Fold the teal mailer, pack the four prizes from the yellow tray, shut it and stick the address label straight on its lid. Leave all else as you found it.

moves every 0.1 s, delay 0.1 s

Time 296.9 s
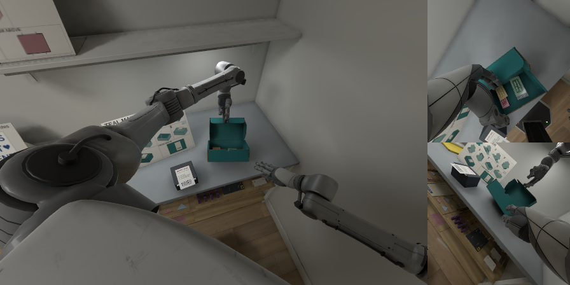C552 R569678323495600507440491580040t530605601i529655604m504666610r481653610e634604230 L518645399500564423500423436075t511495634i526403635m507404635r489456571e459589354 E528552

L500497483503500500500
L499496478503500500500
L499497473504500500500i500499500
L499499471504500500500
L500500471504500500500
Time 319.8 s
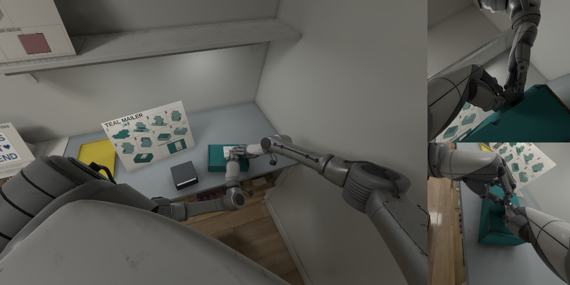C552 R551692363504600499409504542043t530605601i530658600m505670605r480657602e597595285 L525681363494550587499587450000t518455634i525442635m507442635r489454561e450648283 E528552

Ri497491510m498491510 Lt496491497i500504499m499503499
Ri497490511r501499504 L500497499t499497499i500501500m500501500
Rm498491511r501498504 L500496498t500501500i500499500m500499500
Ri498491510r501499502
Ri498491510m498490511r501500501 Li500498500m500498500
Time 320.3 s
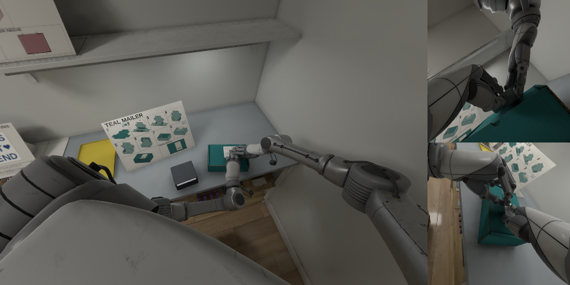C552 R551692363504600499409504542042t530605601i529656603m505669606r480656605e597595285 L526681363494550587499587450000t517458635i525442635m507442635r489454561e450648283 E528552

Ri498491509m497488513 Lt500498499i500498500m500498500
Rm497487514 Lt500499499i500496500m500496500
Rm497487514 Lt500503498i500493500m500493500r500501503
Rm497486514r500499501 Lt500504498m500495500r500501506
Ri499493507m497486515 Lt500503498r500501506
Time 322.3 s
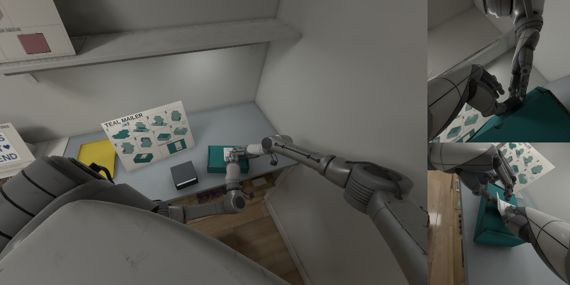C552 R551691363502600501409502541038t530605601i530652608m511666610r481657605e598595284 L525679358494550587499587450020t515470636i525434635m507434635r489456572e448648279 E528552

Ri498499500m491482517 L501493479t502487496
Ri499501499m490482517 L502492480t503486496
Ri499501499m487482517 L502494485
Rm489481517 Lt502488496
Ri499500501m488481518
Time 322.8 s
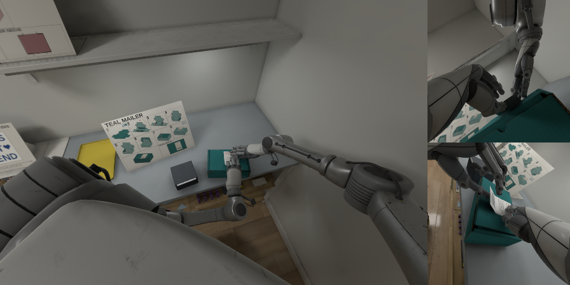C552 R551691363502600501409501541039t531605600i529653606m509666609r481657605e598595285 L525677351494549587499587450016t516466635i525434635m507434635r489456572e447649276 E528552

Rt500499501i499500501m487480518 Lt502489496
Lt502490497
R502511498m489481517 L501499496498500500500
R502513498i500499501m490480517 L501500496495500500500
R502515498t499498502 L501501497494500500500t501493498
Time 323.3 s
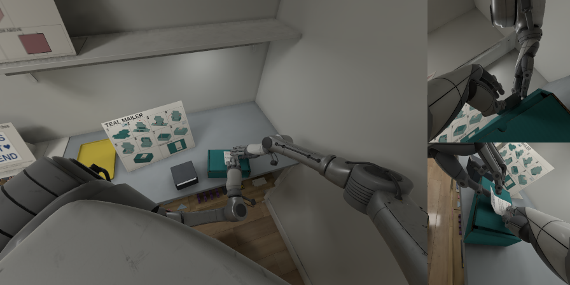C552 R551691364502600501409501541039t531606600i528655605m505667609r481657605e598595285 L525677351494550586498586449012t516462633i525434635m507434635r489456572e447649275 E528552

R503514499t500499501i501500499m492479519 L500504499494500500500t499504501
R503515499m493478520r500499501 L500505501494500500500t498509502
R502515500m494477521r500499501 L500504502494500500500t498508502
Rt500501499i501499502m494475522r500499501 L500503499494500500500
R502514499m494474523 L499502496494500500500
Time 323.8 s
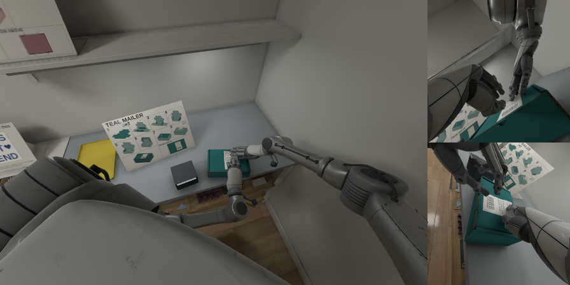C552 R551693364501600503409500541042t530605601i528655604m503669606r481657605e597598285 L526679351494559580498580440013t516463633i525434635m507434635r489456572e446649274 E528552

Rr499500500 L499501494494500499500
Rm495474523 L499501494494500499500
Rt500499501m495473524 L499502494494500500500
Rm495472524r500499501 L500502495494500500500
Ri500499501m495471525 L500501497
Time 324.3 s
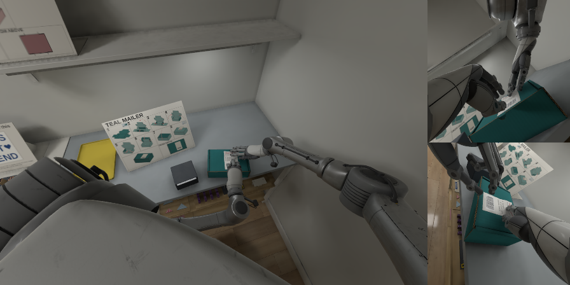C552 R551693365500600503409499541041t531605600i529655604m504669606r480658604e597598285 L526680347495568573499573432014t516464634i525434635m507434635r489456572e446649270 E528552

hold
Rm495470525
hold
Ri499499501
hold
Ri499499501 L499500501
Rm495471525 L499500502
hold
L499501501
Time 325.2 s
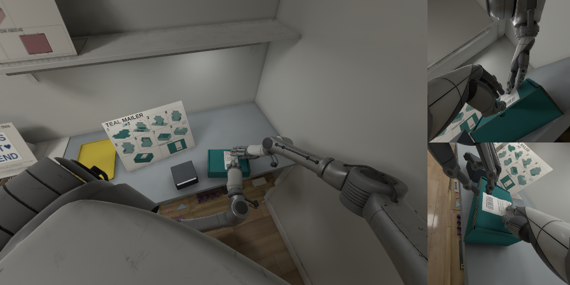C552 R551693365500600503409499541041t530604601i529655604m504668607r480657605e597598285 L526680347495570571499571430014t516464634i525434635m507434635r489456572e446649269 E528552

Rm495470525
hold
R500508498 L496492497t499505500i500496500m500495500
R499497498 L490479489502500500500t499508500i500492500m500492500
R497488497 L479473484505500499500t498511500i500490500m500489500
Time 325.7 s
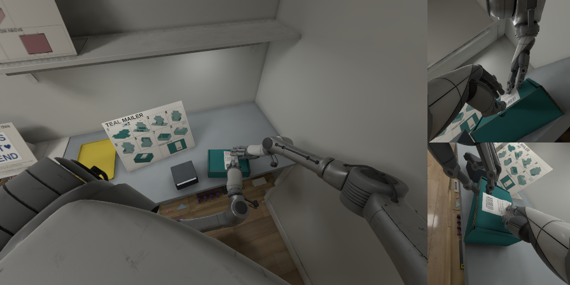C552 R551693364500600503409499542041t530604601i529655605m504667608r480657605e597597285 L525679346495570571499571430016t516465634i525433635m507433635r489456572e445649268 E528552

R497483497 L467478484508501499500t498511500i500489500m500489500
R499485489i500501499m499476517e508477508 L459483486510501499500t498511500i500489500m500489500
R500492476m500483511 L454486487511501498500t498511500i500489500m500489500
R501499465m500493505 L453488487511501498500t499508500i500492500m500492500
R501501461m502497502 L453488487511501499500t499505500
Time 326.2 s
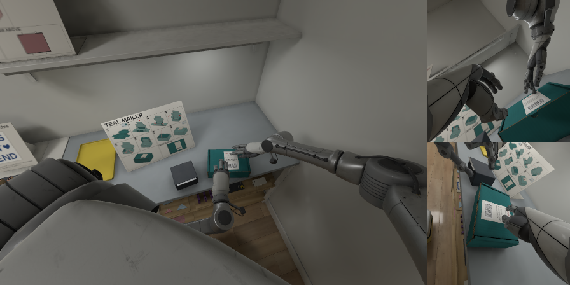C552 R550685359506600498410506543028t530604601i529655605m499641630r480657605e605587284 L508668338497560580500580440050t513482634i525416635m507416635r489456572e425646261 E528552

R500506468m502502499 L463491489509500499500
R498513484m504504497 L482496494505500499500
R497520494m504506496
R496525497m506505497e484513505
R496523497m508501500
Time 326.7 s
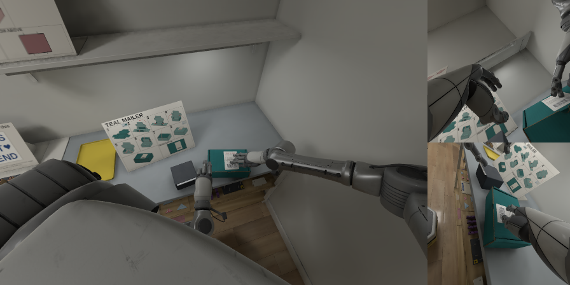C552 R549688349506600499410505543033t530604601i529655604m498651623r481657605e612588281 L494664335500551586500586449059t512487634i525412635m507412635r489456572e411641261 E528552

R497516497m507499502
R500502496m507498503
R503484497m508496505
R504477490m508495505
R503485476m503499500
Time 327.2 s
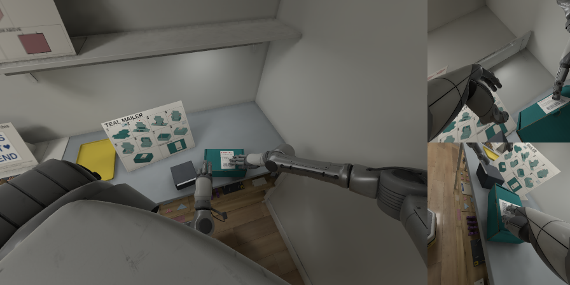C552 R549689347505600499410505544039t530604601i529655604m506664613r481657605e611588279 L494664335499551586500586449059t512487634i525412635m507412635r489456572e411641260 E528552

R501500474m498503497
R498512485m496504496
R496518495
R495519499m498501499
R496515503e488507506
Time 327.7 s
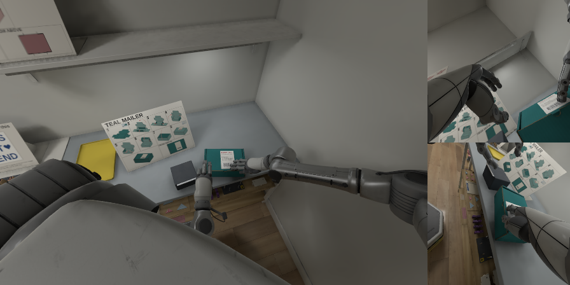C552 R549691340508600497410508543041t530604601i529655604m505668607r481657605e614590277 L493664335499551586500586449059t512487634i525412635m507412635r489456572e411641261 E528552

R499510508m499497504e486502510
R500506513r500498502e484500513
R500505516i500498502m497494507e483500514
R500504517m496493509r499497503e482500514 L499500501e499501505
R501504517i500498502r498497504e481501513
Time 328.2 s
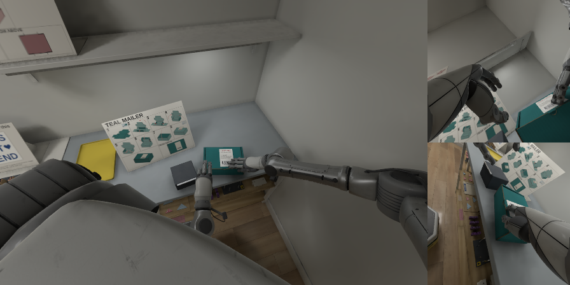C552 R548693347505600499409505542043t530604601i529656603m507671603r482658603e609590281 L494664335499551586500586449059t512487634i525412635m507412635r489456572e411641262 E528552

R502504517m495490512r498497504
R501504516m495491511r498496505
R503496512i500498502m494490511
R507481506i500499502m494489512r497496504
R516470500498503496500i500501500m495488512
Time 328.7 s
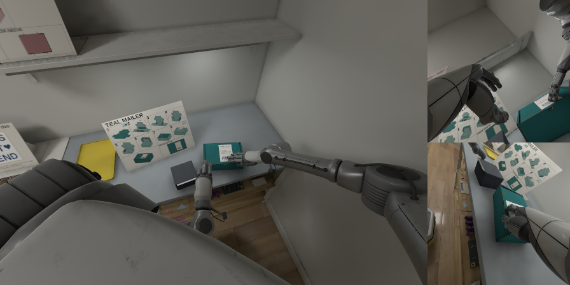C552 R548691354505600498409505542040t530604601i529654605m504667609r481655607e606589283 L494664335499551586500586449059t512487634i525412635m507412635r489456572e411641262 E528552

R527465494499503498500i500501499m499495505r500501499e527469495
R536469487500504500500m502504496r501503497e533472486
R540475482501506503500m503506494e537479477
R541480479502508504500m503506494r501501499
R541484478502510505500
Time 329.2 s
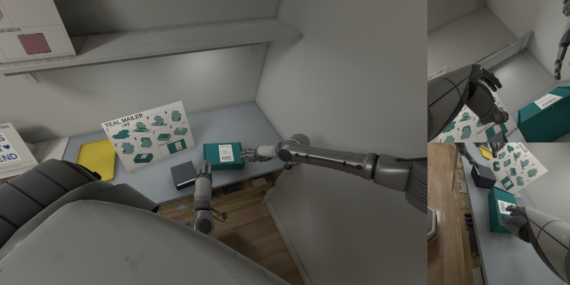C552 R562677349506600499412506548038t530604601i529655605m503662613r480656606e620577277 L493664334499551586501586449059t512487634i525412635m507412635r489456572e410641261 E528552

R532488482501508504500
R516494490
hold
R498500499
hold
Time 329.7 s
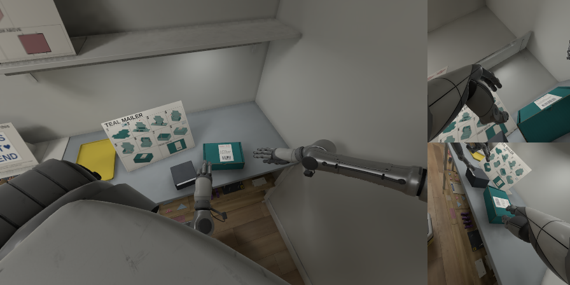C552 R575671343500600500417500556040t530604601i529655605m505665610r481656605e631573266 L493664335499550586500586450059t512487634i525412635m507412635r489456572e410641262 E528552

hold
hold
L500499497
R499499498 L500499497
hold
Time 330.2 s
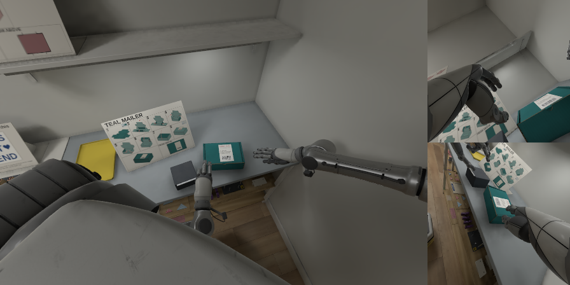C552 R575672343501600500417500556040t530604601i529655605m505665610r481656605e631573266 L493664334499551586500586449059t512487634i525412635m507412635r489456572e410641261 E528552

hold
hold
hold
hold
hold
